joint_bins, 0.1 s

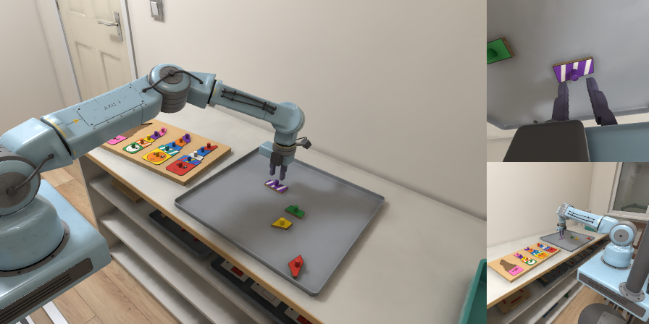R joints -6 78 -62 62 41 85 105, 692 -210 57, 0 0 -100, 0 100 0, 26. Torso joints 519. Base. Camera -6 -645 637, 64 54 -55, 66 -75 4

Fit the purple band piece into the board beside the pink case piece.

128 130 129 127 130 126 129 93 128 128 128 128
